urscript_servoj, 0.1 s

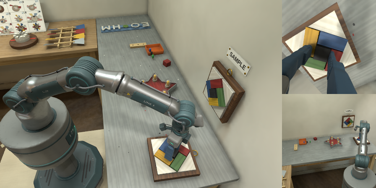R joints 19 55 56 0 68 23, 713 -232 58, 0 -1 -100, 67 74 -1, 50. Torso joints 82. Base. Camera 526 -620 822, 6 70 -72, 100 -8 0
servoj([0.3258, 0.9633, 0.9856, -0.0065, 1.1886, 0.4072])
rq_move(114)
set_torso([0.082])
set_base([0.000, 0.000, 0.0000])

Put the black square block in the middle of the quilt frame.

servoj([0.3246, 0.9650, 0.9831, -0.0065, 1.1895, 0.4085])
rq_move(97)
set_base([0.000, 0.000, -0.0001])
